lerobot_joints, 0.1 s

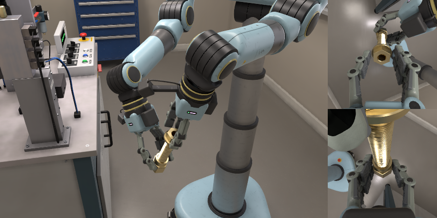R joints 36 -10 45 23 -73 -79, 570 -19 965, 10 51 -85, 98 -19 -1, 36. L joints 48 -13 46 14 -97 136, 580 29 1079, -11 -37 -92, -80 -51 30, 45. Torso joints 692. Camera 1023 301 1471, -70 -48 -53, -56 83 0
{"right_j1.pos": 35.7, "right_j2.pos": -10.2, "right_j3.pos": 45.3, "right_j4.pos": 23.0, "right_j5.pos": -73.4, "right_j6.pos": -78.5, "right_grip.pos": 34, "left_j1.pos": 48.3, "left_j2.pos": -12.7, "left_j3.pos": 45.9, "left_j4.pos": 13.9, "left_j5.pos": -97.4, "left_j6.pos": 136.1, "left_grip.pos": 44, "t1.pos": 691.8}

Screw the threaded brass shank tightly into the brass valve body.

{"right_j1.pos": 35.4, "right_j2.pos": -10.1, "right_j3.pos": 45.9, "right_j4.pos": 23.2, "right_j5.pos": -73.7, "right_j6.pos": -78.5, "right_grip.pos": 0, "left_j1.pos": 48.0, "left_j2.pos": -12.7, "left_j3.pos": 46.4, "left_j4.pos": 14.0, "left_j5.pos": -97.5, "left_j6.pos": 136.5, "left_grip.pos": 44, "t1.pos": 691.9}
